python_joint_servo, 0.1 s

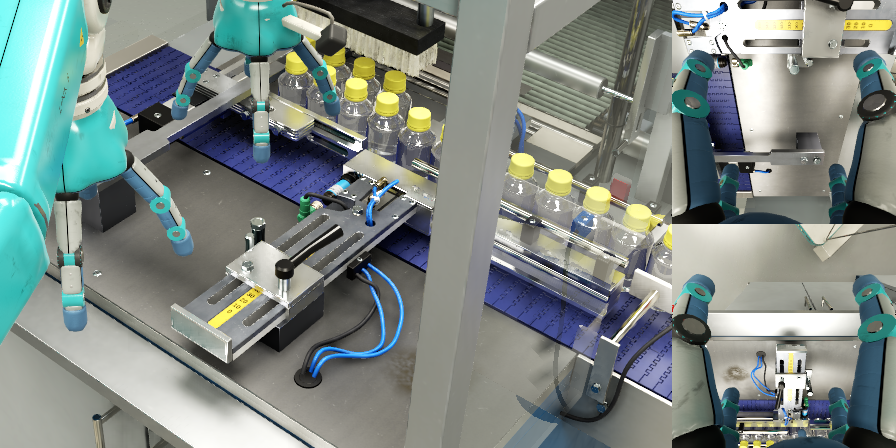R joints 94 21 -61 84 93 -103 -7, 419 15 1147, 0 0 -100, 0 100 0, 126, tips 0 -73 123, 72 0 123, 0 72 123, -72 0 123. L joints 79 50 -61 71 -93 98 -53, 562 283 1090, 0 0 -100, 0 -100 0, 126, tips 0 73 123, 73 0 123, 0 -73 123, -73 0 123. Torso joints 528. Camera 508 -624 1677, 12 77 -63, 99 -12 4
right.servo_j([1.642, 0.362, -1.063, 1.467, 1.630, -1.789, -0.129])
right.gripper.move(0.126)
right.move_thumb(0.000, -0.073, 0.123)
right.move_index(0.072, 0.000, 0.123)
right.move_middle(0.000, 0.072, 0.123)
right.move_ring(-0.072, 0.000, 0.123)
left.servo_j([1.374, 0.868, -1.058, 1.243, -1.623, 1.714, -0.929])
left.gripper.move(0.126)
left.move_thumb(0.000, 0.073, 0.123)
left.move_index(0.073, 0.000, 0.123)
left.move_middle(0.000, -0.073, 0.123)
left.move_ring(-0.073, 0.000, 0.123)
torso.move(0.528)

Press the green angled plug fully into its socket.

right.servo_j([1.641, 0.362, -1.063, 1.466, 1.630, -1.789, -0.129])
left.servo_j([1.367, 0.872, -1.069, 1.271, -1.668, 1.677, -0.887])
